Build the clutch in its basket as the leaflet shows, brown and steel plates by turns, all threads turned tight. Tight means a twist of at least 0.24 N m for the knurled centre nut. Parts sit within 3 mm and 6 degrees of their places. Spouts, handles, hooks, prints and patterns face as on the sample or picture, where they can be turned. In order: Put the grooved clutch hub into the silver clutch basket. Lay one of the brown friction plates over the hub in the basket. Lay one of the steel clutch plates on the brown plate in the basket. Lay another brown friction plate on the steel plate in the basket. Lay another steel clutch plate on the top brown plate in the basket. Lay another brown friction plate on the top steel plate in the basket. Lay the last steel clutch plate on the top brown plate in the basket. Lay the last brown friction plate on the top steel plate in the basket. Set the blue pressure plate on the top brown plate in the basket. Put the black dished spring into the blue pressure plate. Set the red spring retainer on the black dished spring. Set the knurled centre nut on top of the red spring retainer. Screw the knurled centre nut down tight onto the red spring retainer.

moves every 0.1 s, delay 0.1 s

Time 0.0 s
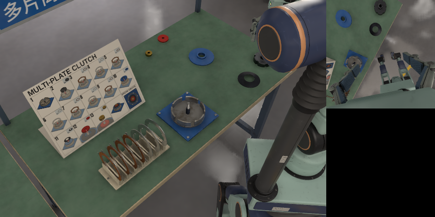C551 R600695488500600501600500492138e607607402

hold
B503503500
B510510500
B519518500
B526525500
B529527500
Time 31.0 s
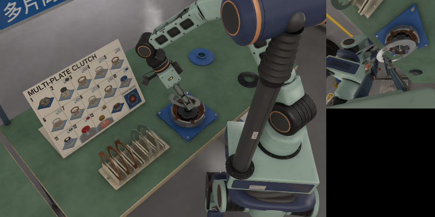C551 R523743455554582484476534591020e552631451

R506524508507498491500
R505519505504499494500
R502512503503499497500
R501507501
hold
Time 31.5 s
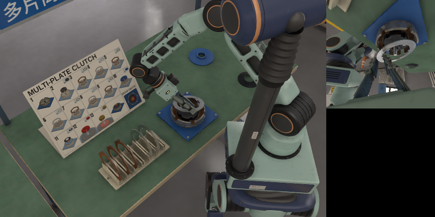C551 R526754459567574494479527594020e541641452

hold
hold
hold
R500504500502499498500
R499508500504499497500
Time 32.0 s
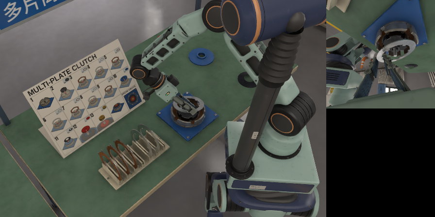C551 R526755459567574495478526594020e541641452

R499512499503499497500
R500513499502499499500
R501514500
R500512500
R500509500
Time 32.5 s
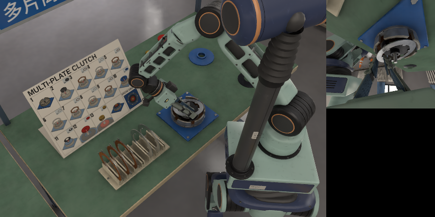C551 R526762459570572499478523595020e536646452

R500506500500500500510
R500502500500500500508
hold
hold
hold
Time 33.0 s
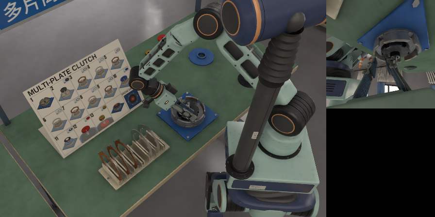C551 R526764459570572499478523595028e535648452

hold
hold
hold
R499491500
R497483498499500501500
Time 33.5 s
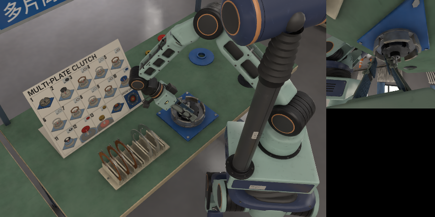C551 R526764459570572499478523595028e535648452

R491481494496501506500
R484485490493502510500
R477489487491503512500
R474492485489503514500
R473494484488503515500
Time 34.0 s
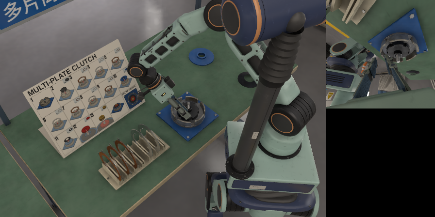C551 R518756454558581489476530592028e541641452

R473494484488503515540
R472495484489503515540
R472496484489503516540
R473496484489504516540
R473495484488504515540
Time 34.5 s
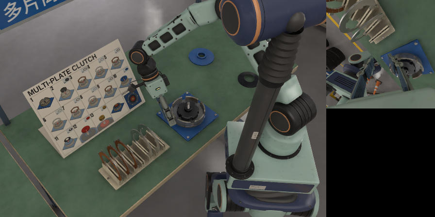C551 R503753446532590469470541586059e549638457

R473495484488503515540
R472496484488503516540
R473496484489503516540
R472495484489503516529
R473495484489504515500
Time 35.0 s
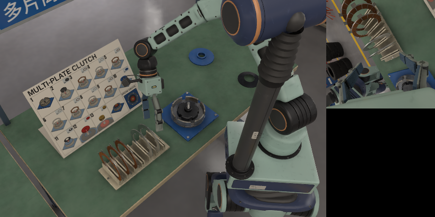C551 R488750437504586450462548579130e556640464

R473495484488504515500
R473495484488503516500
R472495484488503516500
R472495484488503516500
R472495484489503516500
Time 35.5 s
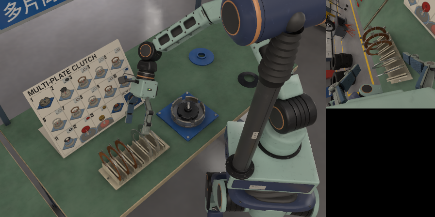C551 R473748429478571433451551571138e562649474

R474497483489504515500
R477499482490503514500
R481502485492502511500
R487503488494502507500
R493504491496502504500
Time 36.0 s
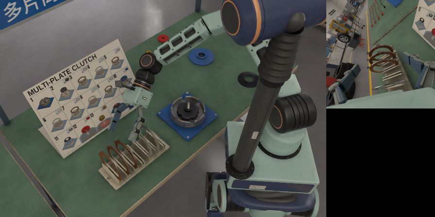C551 R460747420460552424442550564138e564666485

R497503495
R499502498
R500501499
hold
hold
R501507495
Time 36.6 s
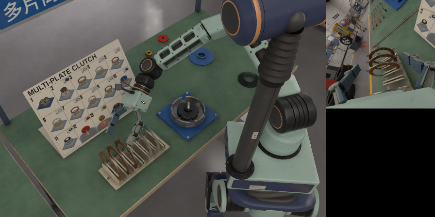C551 R459748418458549423442550564138e564671486

R502514491501500500500
R503516490
R503514493
R503510495
R502506497
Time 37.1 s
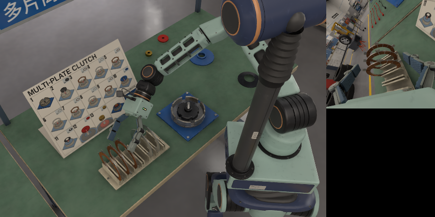C551 R460754415458549424442550564138e562674487

hold
hold
R500500500501500500484
hold
hold
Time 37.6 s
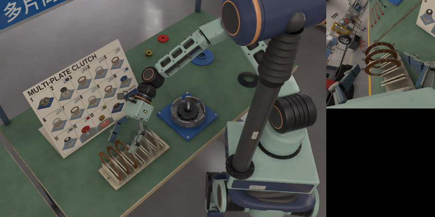C551 R461756414458550424442549565138e562675487

hold
hold
hold
hold
hold
R500491500
